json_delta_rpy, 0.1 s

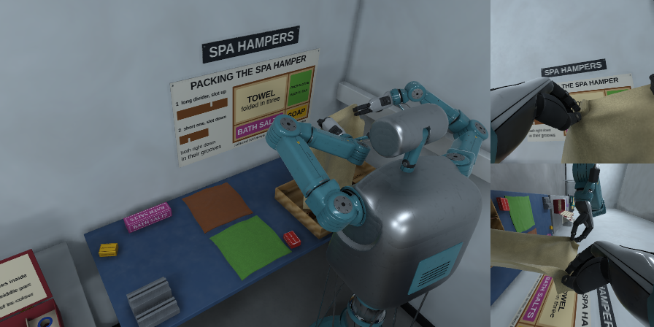R 472 -188 475, 73 27 -63, -19 96 19, 3, tips 19 39 123, 21 58 125, 4 57 125. L 448 -14 462, 78 -35 -51, -62 -46 -64, 0, tips 16 -41 122, 21 -56 125, 4 -54 124. Base. Camera -518 819 1200, 72 -36 -60, -43 -90 2

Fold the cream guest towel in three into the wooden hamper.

{"right": {"position": {"x": -5.4, "y": -0.7, "z": -2.9}, "rotation": {"roll": -0.1, "pitch": 0.1, "yaw": 0.0}, "grip": 0.00}, "left": {"position": {"x": -5.6, "y": -0.8, "z": -2.6}}}
